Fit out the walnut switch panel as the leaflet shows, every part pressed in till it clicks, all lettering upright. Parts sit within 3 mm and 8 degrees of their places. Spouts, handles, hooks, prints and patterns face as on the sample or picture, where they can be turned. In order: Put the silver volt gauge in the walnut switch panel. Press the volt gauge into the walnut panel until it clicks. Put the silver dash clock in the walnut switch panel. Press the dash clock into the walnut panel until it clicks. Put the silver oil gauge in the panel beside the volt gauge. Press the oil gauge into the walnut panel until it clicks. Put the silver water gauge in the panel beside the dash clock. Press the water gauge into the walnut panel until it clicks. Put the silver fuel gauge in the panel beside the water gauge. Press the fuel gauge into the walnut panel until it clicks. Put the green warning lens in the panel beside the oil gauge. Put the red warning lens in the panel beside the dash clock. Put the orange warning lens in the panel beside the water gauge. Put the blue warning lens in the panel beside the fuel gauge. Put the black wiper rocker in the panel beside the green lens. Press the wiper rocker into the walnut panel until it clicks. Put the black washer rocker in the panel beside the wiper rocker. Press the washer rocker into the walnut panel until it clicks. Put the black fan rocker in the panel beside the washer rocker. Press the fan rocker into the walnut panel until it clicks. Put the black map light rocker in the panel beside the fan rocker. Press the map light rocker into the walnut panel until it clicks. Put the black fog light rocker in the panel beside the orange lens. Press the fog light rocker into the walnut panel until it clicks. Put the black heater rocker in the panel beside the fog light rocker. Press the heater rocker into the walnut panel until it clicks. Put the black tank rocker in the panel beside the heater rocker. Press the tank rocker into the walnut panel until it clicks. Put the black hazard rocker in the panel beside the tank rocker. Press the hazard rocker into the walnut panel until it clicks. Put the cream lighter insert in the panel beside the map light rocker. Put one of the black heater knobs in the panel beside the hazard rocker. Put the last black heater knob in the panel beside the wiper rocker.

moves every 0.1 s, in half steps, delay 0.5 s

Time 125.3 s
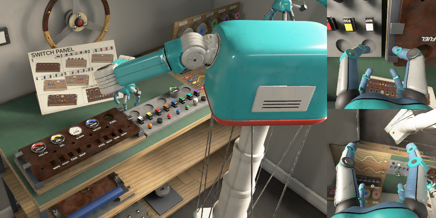C538 R635658610500600500400500491126t500427623i572500623m500572623r428500623e701633600 L474752584500600500493500400066t500540623i541500624m500460623r461500623e463675515

L579502563
L579504563501500499500
L576504563
L576504563
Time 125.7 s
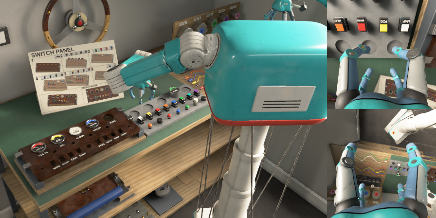C538 R635658610500600500400500491126t500427623i572500623m500572623r428500623e701633600 L491753598500600500493500400066t500540623i541500624m500460623r461500623e471684530

L576504563
L572506559
L561508550
L542510532
